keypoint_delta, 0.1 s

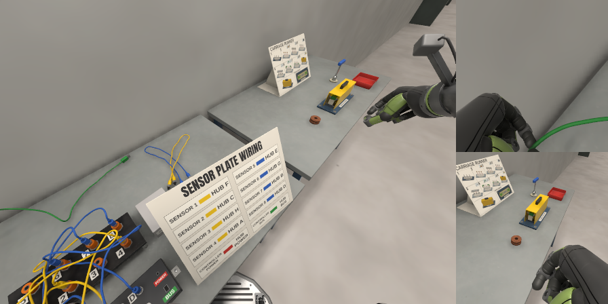R 357 277 367, -36 88 30, 64 0 77, 11, tips 18 29 107, 17 66 108, 7 44 74, -10 40 66, -21 39 59. L -693 475 179, -19 97 -15, 61 0 -79, 0, tips 18 -35 106, 19 -51 108, 7 -44 66, -10 -42 60, -21 -41 54. Base. Head 0 48. Camera 620, 0 74 67, 100 0 0

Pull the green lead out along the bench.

R500500500497500496503500503t500500500i500500500m500500500r500500499l500500500 L500500500503500496497500504t500495498i500503498m500500500r500500500l500500500 B500500500 E500500
